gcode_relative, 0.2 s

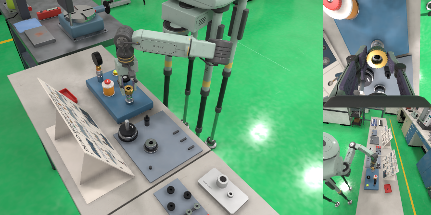R 585 35 129, 0 0 -100, -89 46 0, 41. Base. Camera 1191 740 908, -55 -46 -70, -66 75 2

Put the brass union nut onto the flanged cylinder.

G91 G1 X0.1 Y0.0 Z-2.9 A0.0 B0.0 C0.0 S30.1
